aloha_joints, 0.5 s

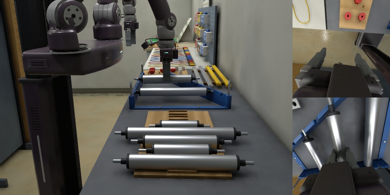R joints -46 31 26 96 0 28 39, 333 92 73, 0 0 -100, 12 -99 0, 31. L joints 89 17 18 108 0 37 -89, 68 547 170, 0 0 -100, 0 -100 0, 94. Torso joints 703. Base. Camera 489 -1042 325, -20 94 -28, 98 20 -3
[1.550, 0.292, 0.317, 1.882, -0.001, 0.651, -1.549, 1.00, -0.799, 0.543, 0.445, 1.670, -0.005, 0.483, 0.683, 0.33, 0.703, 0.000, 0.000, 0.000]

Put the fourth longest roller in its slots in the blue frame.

[1.550, 0.292, 0.317, 1.883, -0.001, 0.650, -1.549, 1.00, -0.797, 0.604, 0.469, 1.640, -0.006, 0.428, 0.682, 0.00, 0.703, 0.000, 0.000, 0.000]
